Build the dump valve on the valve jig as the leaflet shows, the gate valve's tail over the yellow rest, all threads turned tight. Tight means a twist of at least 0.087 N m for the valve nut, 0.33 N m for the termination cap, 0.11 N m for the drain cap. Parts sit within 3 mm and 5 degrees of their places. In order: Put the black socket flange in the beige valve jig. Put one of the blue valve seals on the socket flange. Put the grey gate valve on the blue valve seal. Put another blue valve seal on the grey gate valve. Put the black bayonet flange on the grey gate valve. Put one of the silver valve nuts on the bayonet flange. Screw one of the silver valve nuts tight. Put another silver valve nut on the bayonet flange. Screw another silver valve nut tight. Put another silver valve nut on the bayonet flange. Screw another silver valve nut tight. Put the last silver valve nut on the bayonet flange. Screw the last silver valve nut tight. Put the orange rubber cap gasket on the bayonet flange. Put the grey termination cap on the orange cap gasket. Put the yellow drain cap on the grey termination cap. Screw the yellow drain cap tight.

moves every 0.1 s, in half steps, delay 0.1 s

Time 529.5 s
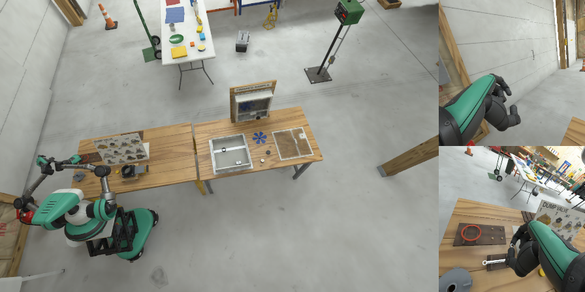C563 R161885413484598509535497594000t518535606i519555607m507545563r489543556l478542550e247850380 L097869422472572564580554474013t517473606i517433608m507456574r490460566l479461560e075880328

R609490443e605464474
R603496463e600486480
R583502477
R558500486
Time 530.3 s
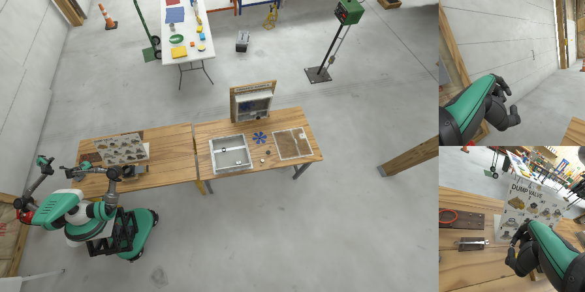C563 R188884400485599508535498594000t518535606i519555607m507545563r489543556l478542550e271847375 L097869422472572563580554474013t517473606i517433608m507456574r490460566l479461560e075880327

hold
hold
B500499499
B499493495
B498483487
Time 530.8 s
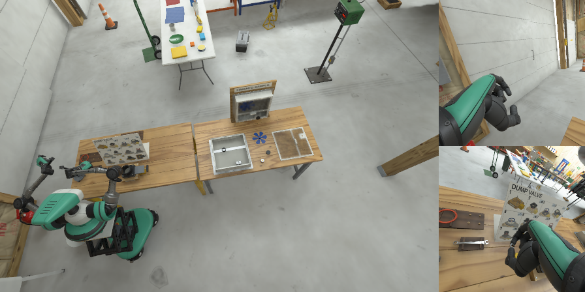C563 R188884401485599507536498593000t518535606i519555607m507545563r489543556l478542550e272847375 L097869423472572564580554474013t517473606i517433608m507456574r490460566l479461560e075880328

B496470478
B494459469
B492450463
B491445458
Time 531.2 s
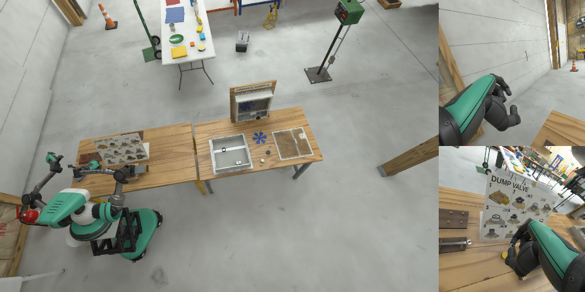C563 R210884401486599508542498591000t518535606i519555607m507545563r489543556l478542550e288847371 L121870430477572565578553468013t517473606i517433608m507456574r490460566l479461560e089880335

B491442457
B491444458
B492448461
B493456466
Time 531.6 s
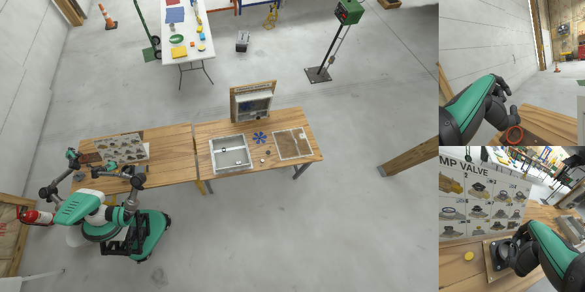C563 R252884398486599510554499584000t518535606i519555607m507545563r489543556l478542550e328847356 L168869438486572568573554458013t517473606i517433608m507456574r490460566l479461560e126880350

R496498498501500499500 B495466475
B497478484
hold
hold
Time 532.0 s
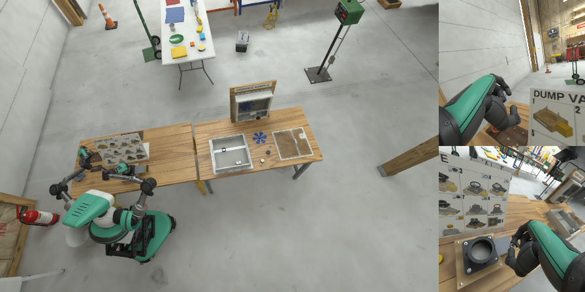C563 R269883395487598512558498581000t518535606i519555607m507545563r489543556l478542550e341847349 L186869439489572569571554455013t517473606i517433608m507456574r490460566l479461560e139880353

hold
hold
hold
hold
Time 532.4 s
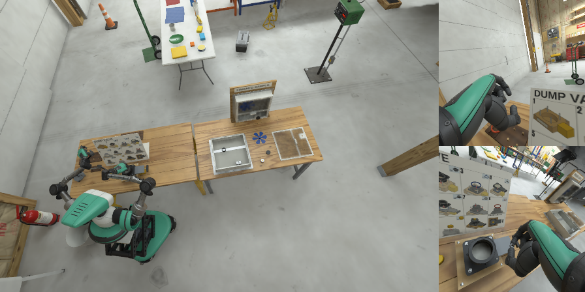C563 R267883395488599512558498581000t518535606i519555607m507545563r489543556l478542550e341847349 L184869440489572569571554455013t517473606i517433608m507456574r490460566l479461560e139880354

hold
R497500500
hold
hold
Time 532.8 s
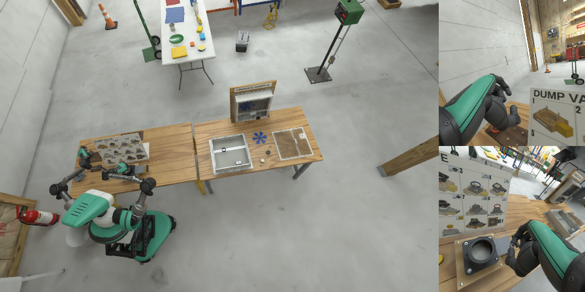C563 R267884395488599512558498581000t518535606i519555607m507545563r489543556l478542550e341847349 L185869440489572569571554455013t517473606i517433608m507456574r490460566l479461560e139880354

R501502499
R501516499
R500536500
R501570499
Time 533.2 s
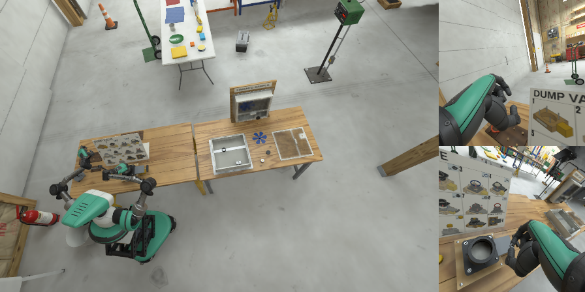C563 R267886395487599512558498581000t518535606i519555607m507545563r489543556l478542550e342847349 L185869440489572569571554455013t517473606i517433608m507456574r490460566l479461560e139880354

R504598499
R504612499e505536517
R504608499500502500500e501536518
R503584497e495528515
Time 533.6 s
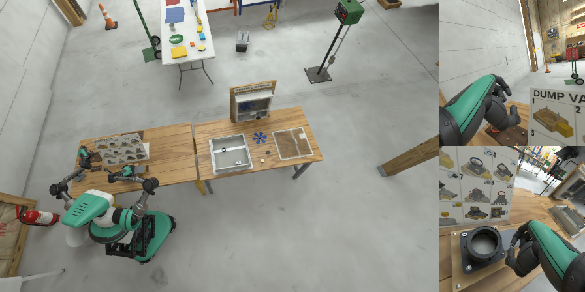C563 R268906395488599511558498581000t518535606i519555607m507545563r489543556l478542550e343854353 L185869440489572568571554455013t517473606i517433608m507456574r490460566l479461560e139880354

R500554497
R500524497
hold
R501500499
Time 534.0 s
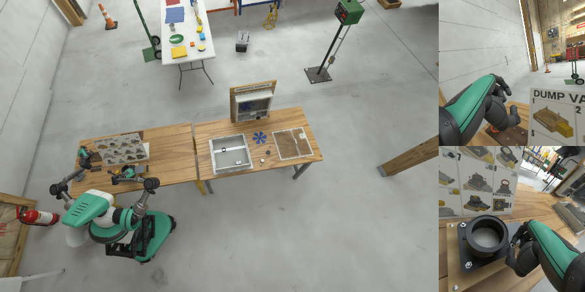C563 R268916395488599512559498581000t518535606i519555607m507545563r489543556l478542550e343858355 L185869440489572569571554455013t517473606i517433608m507456574r490460566l479461560e139880354

hold
R500500500
R501502501
R501506501499500501500
R503508500
R501510499499498501500
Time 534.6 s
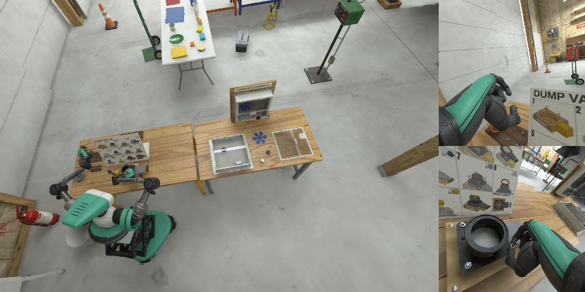C563 R268917395487599511559499581000t518535606i519555607m507545563r489543556l478542550e344859355 L185869440489572569571554455013t517473606i517433608m507456574r490460566l479461560e139880354

R501510499499498501500
R500510500
R500510500
R500508500
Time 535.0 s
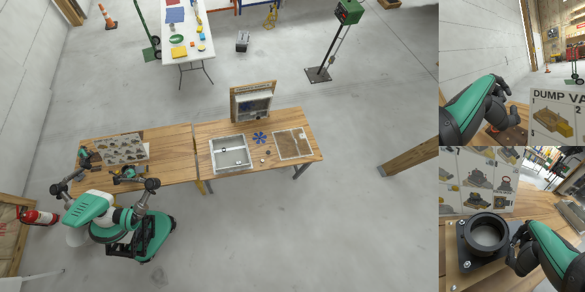C563 R269919395486599510558500581000t518535606i519555607m507545563r489543556l478542550e344860355 L185869440489572569571554455013t517473606i517433608m507456574r490460566l479461560e139880354

R500506500
R500506500
R499506499
R499506499
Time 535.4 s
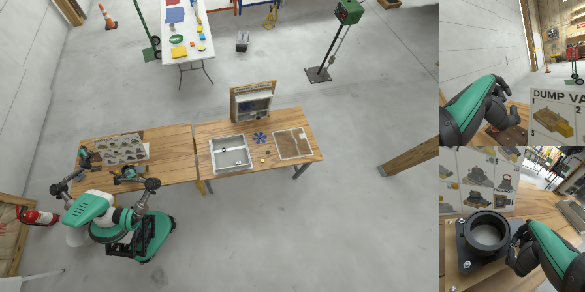C563 R269921395486599510558500581000t518535606i519555607m507545563r489543556l478542550e344861355 L185869440489572569571554455013t517473606i517433608m507456574r490460566l479461560e139880354

R500506500
R501506499
R501506499
R500506497t500504498i501495498
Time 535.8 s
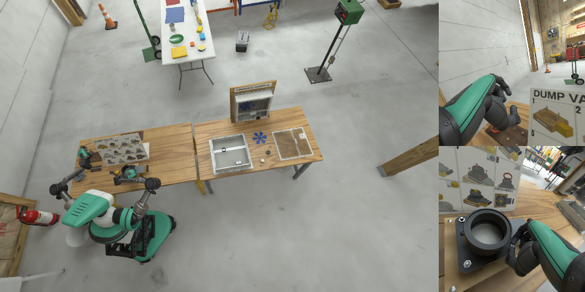C563 R269922395486599510558500581000t518537605i519553606m507545563r489543556l478542550e344862356 L185869440489572569571554455013t517473606i517433608m507456574r490460566l479461560e139880354

R499508499
R500500500
hold
hold
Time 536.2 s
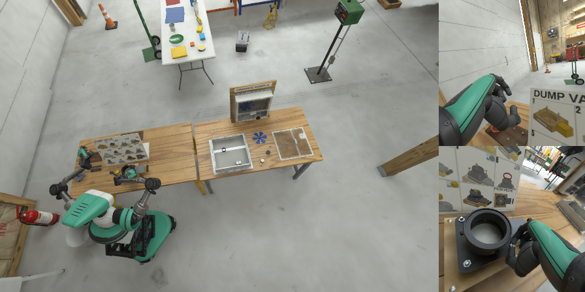C563 R269922395486598510558500581000t518537604i519554607m507545563r490544556l478542550e344862356 L185869439489572569571554455013t517473606i517433608m507456574r490460566l479461560e139880354

Rt501505499
hold
hold
hold
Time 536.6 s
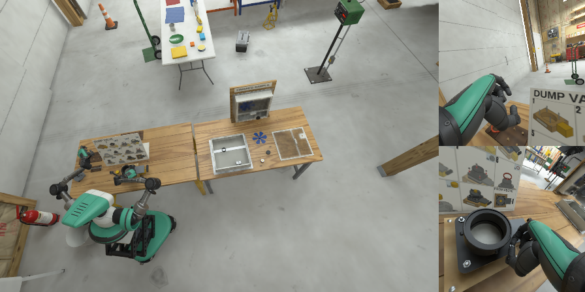C563 R269922395486599510558500581000t518537605i519553607m507545563r489544556l478542550e344862356 L185869440489572569571554455013t517473606i517433608m507456574r490460566l479461560e139880354

hold
R499500499t500502499i500499499m500500501r500499501l500499502
R499498499t500499500i500502500m500499503r500499503l500499503
Rt500497500i500504500m500499504r500498504l501499503
Rt500495501i499506500m500499504l501499502
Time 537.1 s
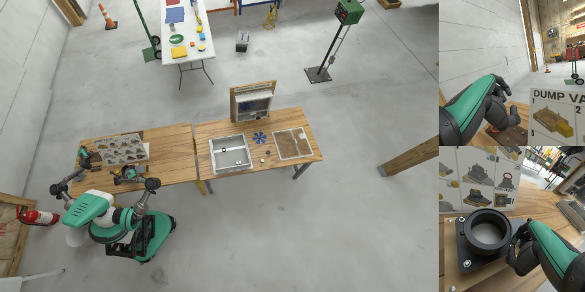C563 R269922395486599510558500581000t518537605i519554607m507544565r489543558l478541552e344862356 L185869440489572569571554455013t517473606i517433608m507456574r490460566l479461560e139880354

Rt500495501i499505500
Rt500498501i499504501m500500503r500500502l500500502
Rm499500504r500499504l500499504
Rt500501500m499500504r500499504
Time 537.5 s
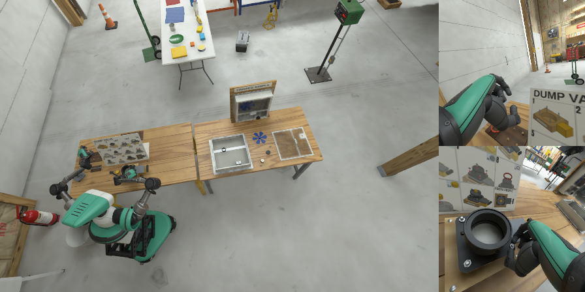C563 R269922395486599510558500581005t518532606i518560607m507544569r490541561l478540555e344862356 L185869440489572569571554455013t517473606i517433608m507456574r490460566l479461560e139880354

Rm499500503r500499503l501499503
Rm500500502r500500502
Rm500500502l501500501
Rr500500501l501500501
R500498494r500500501
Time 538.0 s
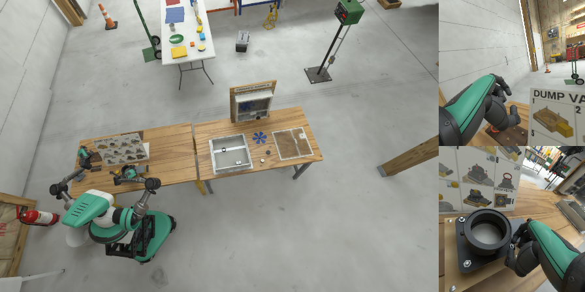C563 R269921395486599510558500581004t518533606i518561608m506543573r490540565l478539559e344862356 L185869440489572569571554455013t517473606i517433608m507456574r490460566l479461560e139880354

R499496482503500497500
R502494476506502497500
R508496482
R511498495
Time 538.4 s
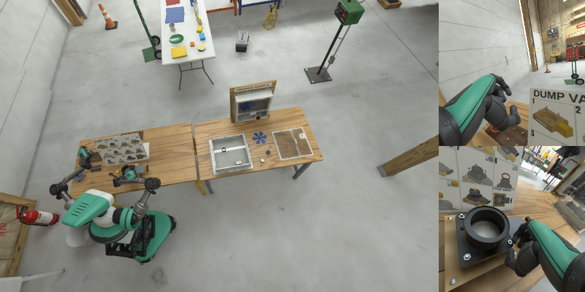C563 R269921392487598513559497581005t518533606i518562608m506543574r490540566l479539559e344861356 L185869440489572569571554455013t517473606i517433608m507456574r490460566l479461560e139880354

R513500507
R514500514
R514500517
R510498516
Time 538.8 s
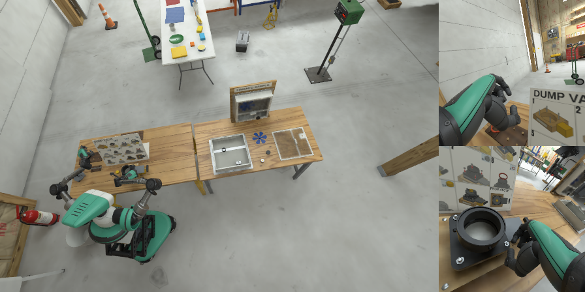C563 R272921393487598513559497581005t518533606i518561608m506543574r490540566l479539559e346861354 L185869440489572569571554455013t517473606i517433608m507456574r490460566l479461560e139880354

R498498513
R490500510
R487500507
R486500508
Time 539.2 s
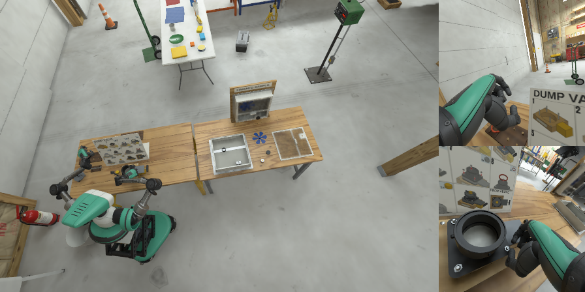C563 R272921395488598512559497581004t515533605i518561608m506543574r490540566l479539559e346862354 L185869439489572569571554455013t517473606i517433608m507456574r490460566l479461560e139880354

R483500511t504499502
R481500512
R478500512
R476502509
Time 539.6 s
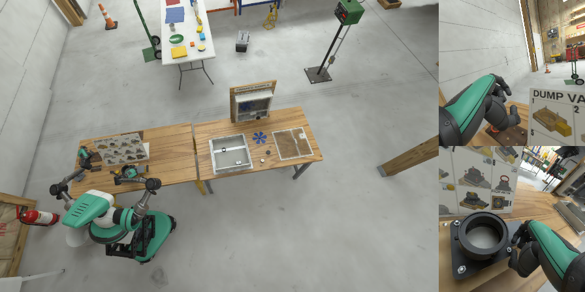C563 R270920396488598512559497581003t510534605i518561608m506543574r490540566l479539559e344862356 L185869439489572569571554455013t517473606i517433608m507456574r490460566l479461560e140880354

R473502501t510498503e480490508
R470502492t513497503e476490509
R469502488t515496504
R478502488t515497502
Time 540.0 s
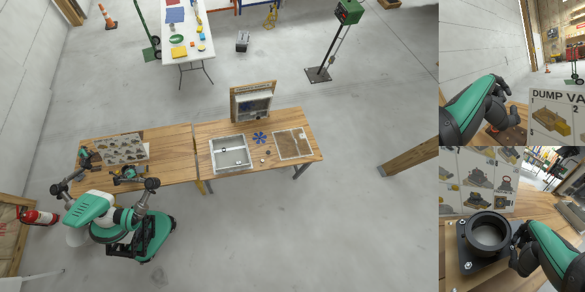C563 R266921395487598513558497581005t519532607i518561608m506543574r490540566l479539559e341861357 L185869439489572569571554455013t517473606i517433608m507456574r490460566l479461560e139880353

R499500487t501500500
R512498489500500500500t496501499
R516498490
R516502488t497501499
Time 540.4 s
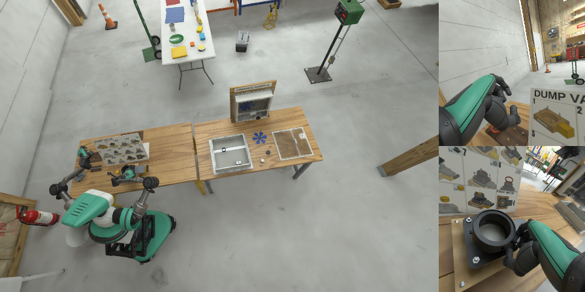C563 R266920394487598513558497581005t520532607i519562608m506543574r490540566l479539559e340861357 L184869440489572568571554455013t517473606i517433608m507456574r490460566l479461560e139880353

R519502485
R523502481
R529502478
R533504482i498498499
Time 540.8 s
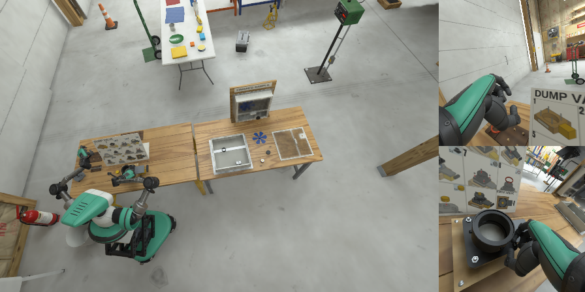C563 R266920394487598513558497582006t518533606i519564609m506543574r490540566l479539559e342861357 L183870440490572568571553455013t517473606i517433608m507456574r490460566l479461560e139880353

R526500495
R514500512
R508500520m500500501
R505500520i500500499
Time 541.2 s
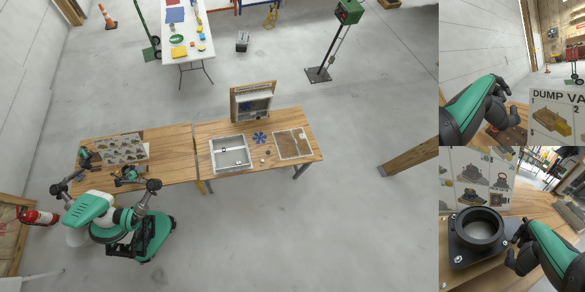C563 R272921394488598513559497581004t518533606i518561608m506543574r490540566l479539559e347862354 L185869440489572569571554455013t517473606i517433608m507456574r490460566l479461560e140880354

R501500513i500500499
R493500507i500501500
R487500507i500500501
R484498507
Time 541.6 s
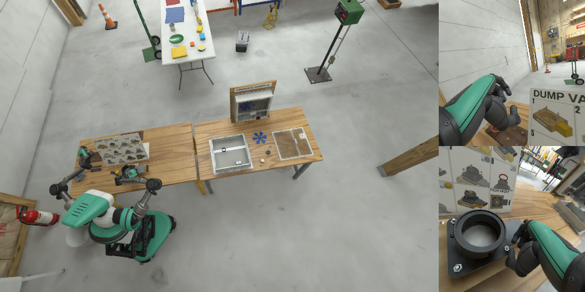C563 R272921395488598512559497581005t516533606i518562607m506543574r490540566l479539559e346862354 L185869439489572569571554455013t517473606i517433608m507456574r490460566l479461560e139880354

R484498510
R484498512t504500501
R483500514t506500500
R481500509e484494507
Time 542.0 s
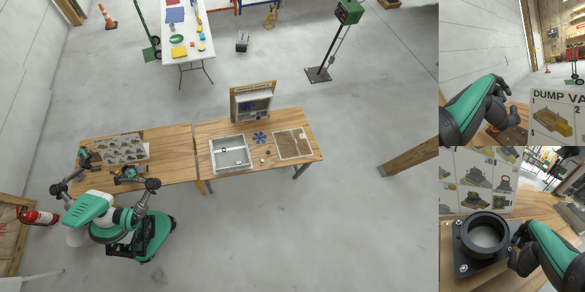C563 R269921396488598512558497581006t512532607i518562608m506543574r490540566l479539559e344862356 L185869439489572569571554455013t517473606i517433608m507456574r490460566l479461560e140880354

R483502502t508502499e484492507
R485502490t504502499
R488498481t500501500
R493498481t499500500
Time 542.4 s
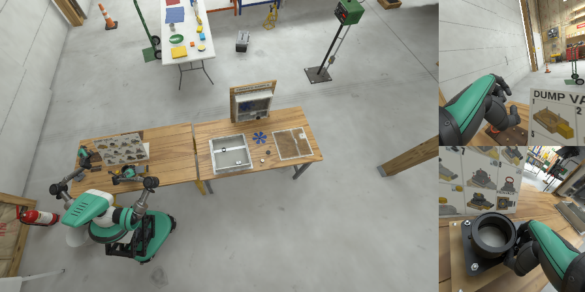C563 R266921395488598513559497581004t520533606i518561608m506543574r490540566l479539559e340861358 L185869440489572569571554455013t517473606i517433608m507456574r490460566l479461560e139879354

R500498486t497500500
R507500490
R513500490i500498499
R516500488
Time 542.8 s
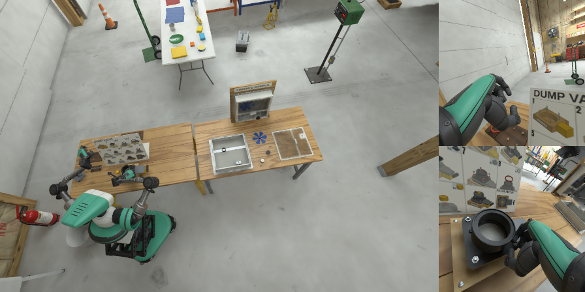C563 R266921394488598513559497581005t518533606i518564609m506543575r490540566l479539559e341861357 L184870440489572568571554455013t517473606i517433608m507456574r490460566l479461560e139879353

R514498486i500497498
R512498486i500496498
R512498489i500496498
R511500497i500496498
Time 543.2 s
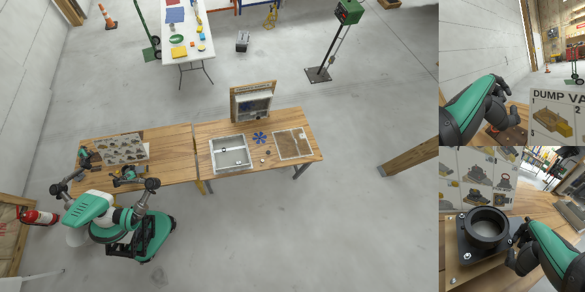C563 R269921391487598513559497581005t517533606i518562608m506543574r490540566l479539559e344861356 L185869439489572569571554455013t517473606i517433608m507456574r490460566l479461560e139879353

R513500507i500499499
R514500514i500501500
R514500517i500501501
R510500516
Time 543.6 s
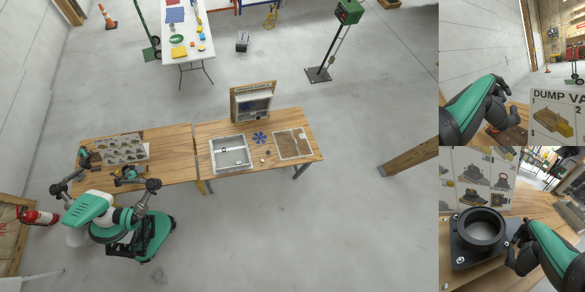C563 R272921393487598513559497581004t517533606i518561607m506543574r490540566l479539559e346862354 L185869440489572569571554455013t517473606i517433608m507456574r490460566l479461560e139879353

R500500511
R491498508
R487498507
R487500507t502499501
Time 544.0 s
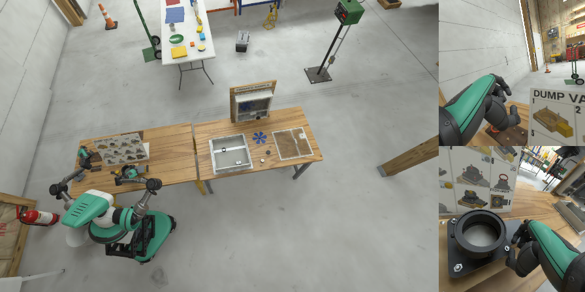C563 R271921396488598512559497581004t515534606i518561608m506543574r490540566l479539559e346862355 L185869439489572569571554455013t517473606i517433608m507456574r490460566l479461560e139879353

hold
R493500504t505498502
Rt506498502e494492500
Rt507498502
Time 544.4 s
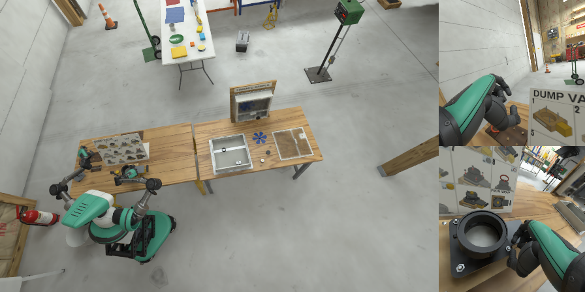C563 R271921396488598513559497581004t514534605i518561608m506543574r490540566l479539559e345862355 L185869439489572569571554455013t517473606i517433608m507456574r490460566l479461560e139879353

hold
Rt508498502
R490502507t509498502
R486502511
R481502512t510498502
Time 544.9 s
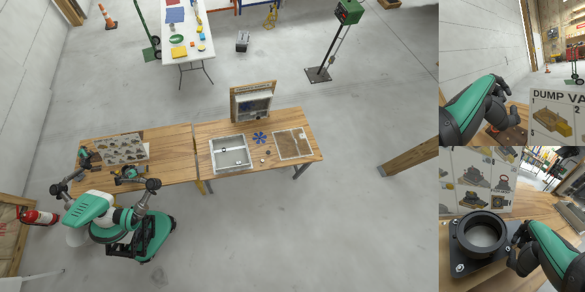C563 R271921396488598513559497581004t514533606i518561608m506543574r490540566l479539559e345861355 L185869439489572569571554455013t517473606i517433608m507456574r490460566l479461560e139880354

R476502515t512498502
R471502511
R470502503t515498502
R466502496
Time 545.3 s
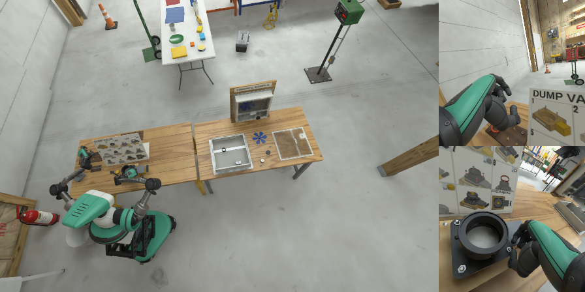C563 R270921396488598512559497581004t511534605i518561608m506543574r490540566l479539559e343861356 L186869439489572569571554455013t517473606i517433608m507456574r490460566l479461560e140880354

R466502493t517498501
R485502487t499501499
R502498487t496502500
R512498492t494502499
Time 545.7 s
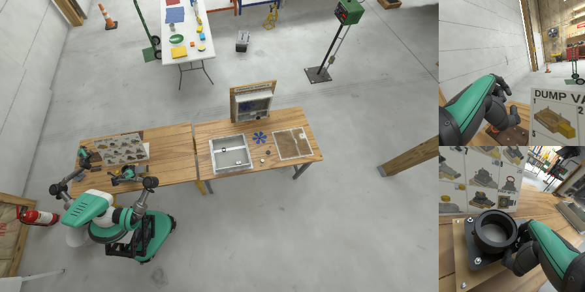C563 R265921394487598513558497581006t524531607i518561608m506543574r490540566l479539559e340861358 L184869440489572569571554455013t517473606i517433608m507456574r490460566l479461560e139880353

R514500492t495501499
R516502488i499500500
R519504482
R523504481
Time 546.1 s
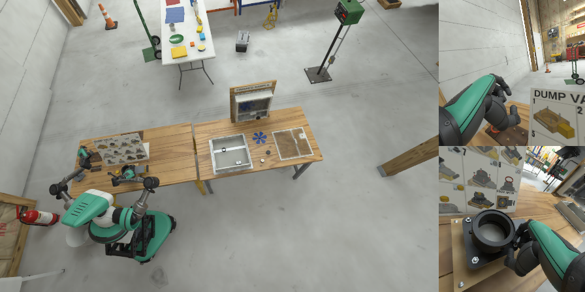C563 R266921394487598513558497581005t518533606i519562608m506543575r490540566l479539559e341861357 L184870440489572568571553455013t517473606i517433608m507456574r490460566l479461560e139880353

R529504478i499499500
R524500485i499496499
R517498503i500497499
R511500514i500499500
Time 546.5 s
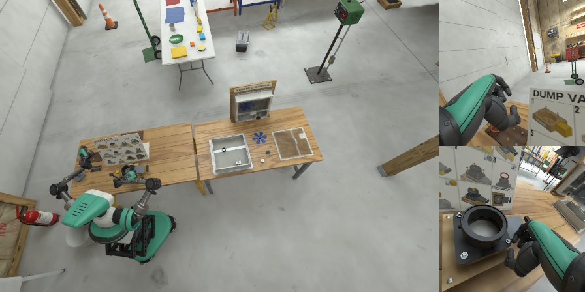C563 R271921391487598513559497581005t518533606i518562608m506543574r490540566l479539559e345862355 L185869439489572569571554455013t517473606i517433608m507456574r490460566l479461560e140880354

R509502519
R507500516
R500498511e497494500
R491498508
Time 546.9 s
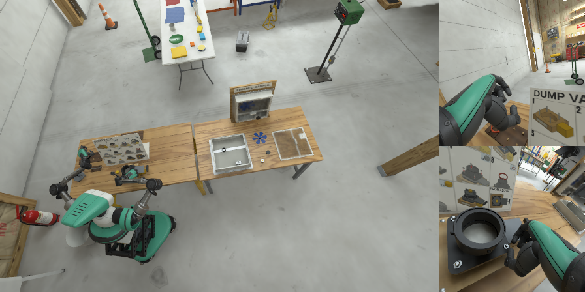C563 R272921395488598512559497581005t518533606i518561608m506543574r490540566l479539559e347862354 L185869440489572568571554455013t517473606i517433608m507456574r490460566l479461560e139880354

R487500507
R486500508t501500501
R486500511t503500501
R483500514t505499502
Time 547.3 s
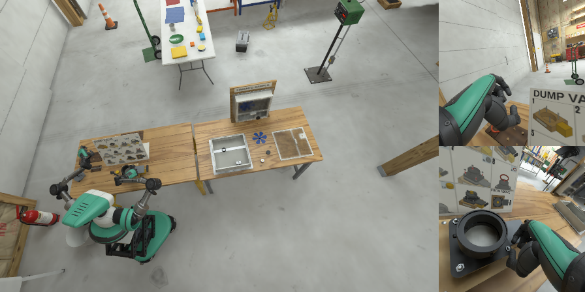C563 R271921396488598512559497581004t513533605i518561608m506543574r490540566l479539559e345862355 L185869439489572569571554455013t517473606i517433608m507456574r490460566l479461560e140880354

R480502514t507499502
R477502511
R474502502t510499502
R472502494t512499502
